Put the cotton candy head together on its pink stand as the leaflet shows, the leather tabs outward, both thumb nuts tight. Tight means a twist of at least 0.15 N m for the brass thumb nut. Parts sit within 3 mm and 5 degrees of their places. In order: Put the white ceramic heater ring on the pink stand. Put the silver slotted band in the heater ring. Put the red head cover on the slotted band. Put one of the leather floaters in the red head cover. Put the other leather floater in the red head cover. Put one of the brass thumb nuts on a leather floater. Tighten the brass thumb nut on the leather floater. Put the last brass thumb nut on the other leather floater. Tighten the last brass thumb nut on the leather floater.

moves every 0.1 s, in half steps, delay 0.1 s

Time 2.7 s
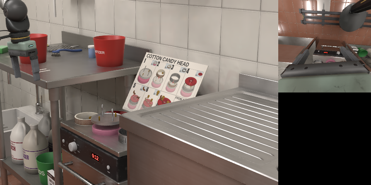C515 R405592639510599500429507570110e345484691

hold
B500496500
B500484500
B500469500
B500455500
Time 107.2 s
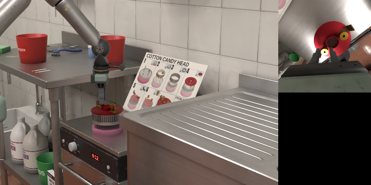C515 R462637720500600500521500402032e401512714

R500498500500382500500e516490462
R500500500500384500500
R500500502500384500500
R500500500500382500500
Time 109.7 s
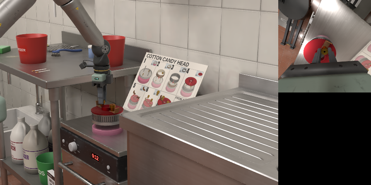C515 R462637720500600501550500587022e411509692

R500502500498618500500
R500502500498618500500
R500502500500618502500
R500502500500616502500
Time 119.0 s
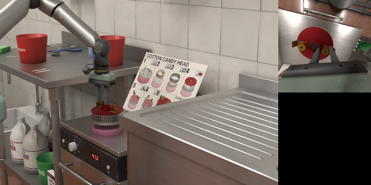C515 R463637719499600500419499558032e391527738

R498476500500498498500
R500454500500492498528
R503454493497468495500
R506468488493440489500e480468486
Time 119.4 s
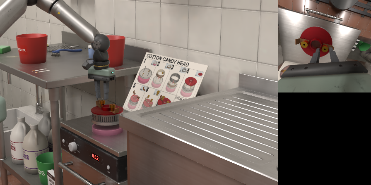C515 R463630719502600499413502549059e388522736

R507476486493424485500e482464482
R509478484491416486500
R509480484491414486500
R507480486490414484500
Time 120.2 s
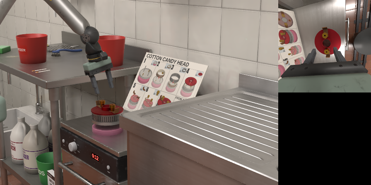C515 R466621713526597505431521431060e386502715

R505484493493438489500
R503490495494456493500
R502496498497476497500
R500498498
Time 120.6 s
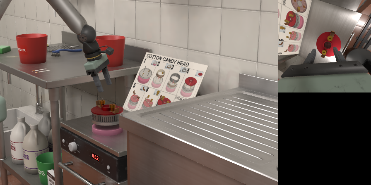C515 R467619712529595510461522411060e387497705

hold
hold
hold
hold
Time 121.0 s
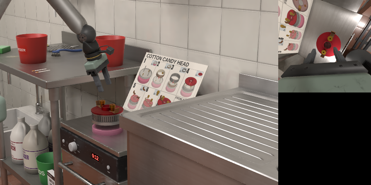C515 R467619712529595510461522411060e387497705

hold
hold
hold
hold
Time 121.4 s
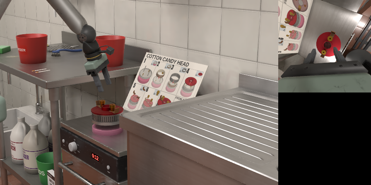C515 R467619712529595510461522411060e387497705

done
